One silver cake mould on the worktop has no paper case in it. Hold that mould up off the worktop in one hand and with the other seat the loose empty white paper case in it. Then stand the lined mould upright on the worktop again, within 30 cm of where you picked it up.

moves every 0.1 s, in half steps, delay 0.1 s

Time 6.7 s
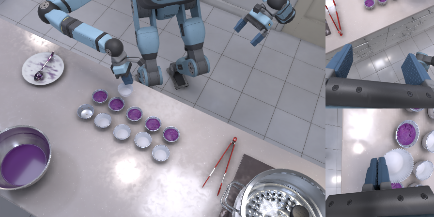C560 R477787447533589468488471405002e381759520 L592733472440565452449516585094e667769552

R571538513500488497500
R548534506
R524520502500500500500
hold
R500500500
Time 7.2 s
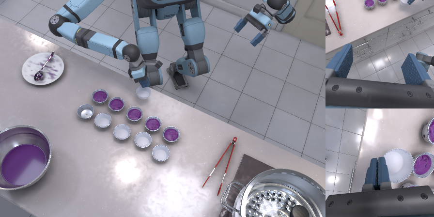C560 R494796450537589472497471404002e391769512 L592733472440565452449516585094e667769552

hold
R500504500503500500500 L496502498500498500460
R501518502510500500500 L479512493504494502460
R504530502516500498500 L462522487508488504460
R501536502512500499500 L447528480511482504460
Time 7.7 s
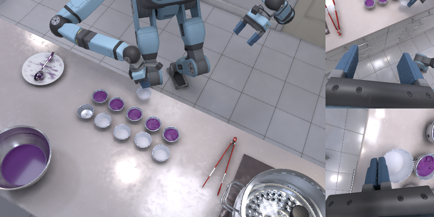C560 R494798451537590476497476403002e391770512 L589734471441565452446513583064e666770551

R500534500 L440532478511480504465
R501526502 L438534479511480507500
R501514502500500500519 L438536479511480507500
R500506500 L440536481512480506500
L440534481512478506500e450518475
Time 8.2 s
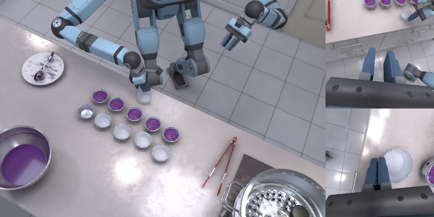C560 R494805451537590479497479402007e392772513 L573743465447567448431502573020e657772545

R498498501 L440536478511478504500e450514475
R498494501 L438538479511480504500e452512477
R501484504 L441536480512480506500
R501472507 L440538481512480506500
R499456511 L440536481511480507500
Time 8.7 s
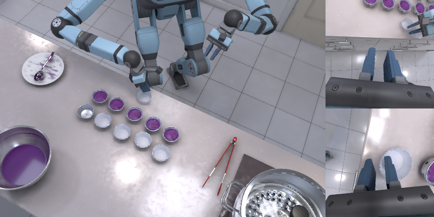C560 R494803452537590479497479402021e392772513 L556754459454571447419490557020e643776538

R495448509500500497540 L440536481511480507500
R475450497502498493540 L441538480511478504500
R452454477506494488540 L441540480511478504500
R431464463508492481540 L440538481512480506500
R419474457509492475528 L441540482512480506500
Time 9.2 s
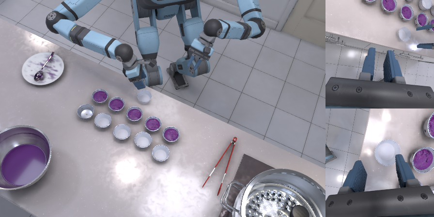C560 R487790450544588483498482402068e387766514 L540764454461574446410480538020e628779533

R415482455509492475500 L443540481512480506500e437514493
R415486455509490475500 L443542481511480507500
R413490453509490475500 L443542481509478505500
R413494453509492475500 L444544483511478504500e453490488
R415500455509492475500 L444544483512480506500e468470482
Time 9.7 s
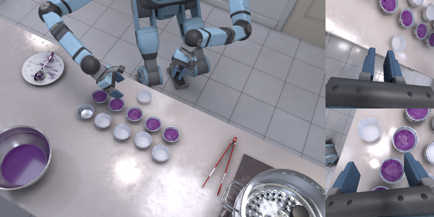C560 R463785437564576495503490401085e379760523 L524776449467578447406472517020e611781531

R413504456509492475500 L448546482512480506500e473462481
R413508456509490475500 L448546482512480506500e468462482
R415516455510490477500 L449548484511480507500e459472486
R419526457508492478500 L451552485511480507500e456476489
R425536462508492478500 L456550486509482505500e454482493
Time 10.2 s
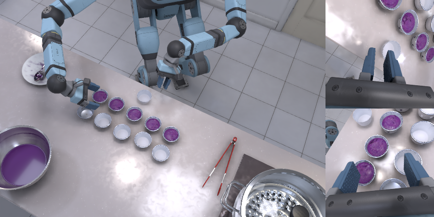C560 R439787425581559507511497401085e382764520 L509789444472582451406465495020e601773526

R445540474506494485500 L467542490507488502500
R469536486504496492500 L477530493
R488520494 L490516497
hold
R501502502
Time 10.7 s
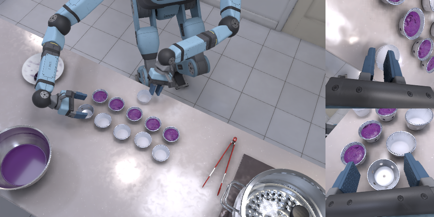C560 R428795420586549512514500401085e389770514 L503798441475584452407465487020e592771526

R501502502
hold
hold
R499508498 L497506500
R499522498 L494518502
R500536497 L491528502
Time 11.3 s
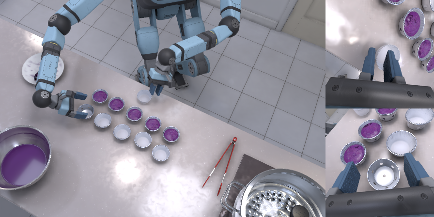C560 R428796420586550512514500401085e389770514 L502798442474584452407464487020e592771526

R499540498 L492530499e498492497
R499534498 L490524497e496486495
R500524500 L494516499e496494498
R501514502 L496510501
hold
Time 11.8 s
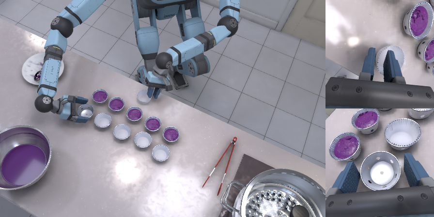C560 R428805419586550513514500401085e392773513 L500805442474584452407464487020e590771526

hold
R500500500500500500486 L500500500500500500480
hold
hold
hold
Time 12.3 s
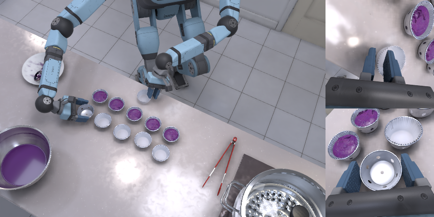C560 R428806420586550513514500401074e392773513 L500805441474584452407464487007e590771526

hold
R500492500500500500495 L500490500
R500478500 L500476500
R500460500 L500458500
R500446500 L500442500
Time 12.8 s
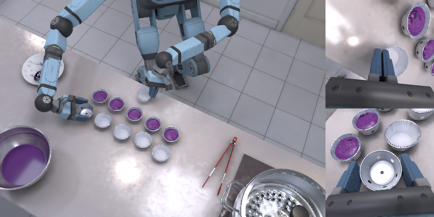C560 R428802419586550513514500401074e391772513 L500802441474584452407464487002e590770525

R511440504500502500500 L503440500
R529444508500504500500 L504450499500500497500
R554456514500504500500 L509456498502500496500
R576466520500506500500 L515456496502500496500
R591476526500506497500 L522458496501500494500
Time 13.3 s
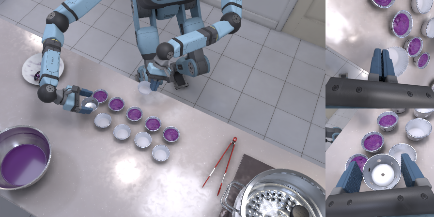C560 R437788422586551510512500401075e387768516 L501787441476585453407466487002e591763523

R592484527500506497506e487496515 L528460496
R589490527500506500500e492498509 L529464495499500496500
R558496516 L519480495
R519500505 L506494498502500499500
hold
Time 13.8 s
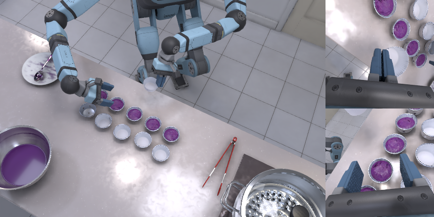C560 R457785428586550506507500400071e384768519 L507779440479585452406470487002e596757521

hold
hold
R476502496500498500514
R447506488500496500500
R428510482500496500500
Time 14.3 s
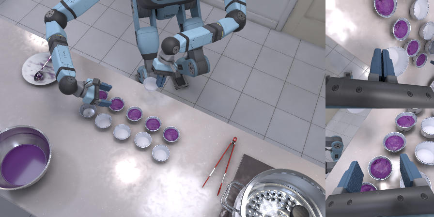C560 R453785427586550507508500400081e384768519 L507779440479586453406470487002e595757521

R423516482500494500500
R423526482500494500500
R428534482500494500500
R447538488
R467534493500498500500
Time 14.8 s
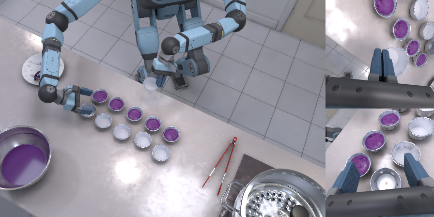C560 R433792422586550511513500401085e386768517 L507779440479586453406470487002e595757521

R485520497
R496506498
hold
hold
R500514500
R502528499
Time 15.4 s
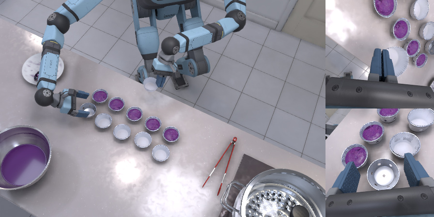C560 R430795421586550512514500401085e388769516 L507779440479586453406470487002e595757521

R502538499
R500538500
R500530500
R500520500
R500512500
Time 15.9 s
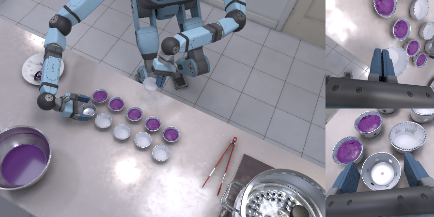C560 R430804421586550512514500401085e389773515 L507779440479586453406470487002e595757521

R500504500
hold
hold
R500500500500500500485
hold
hold
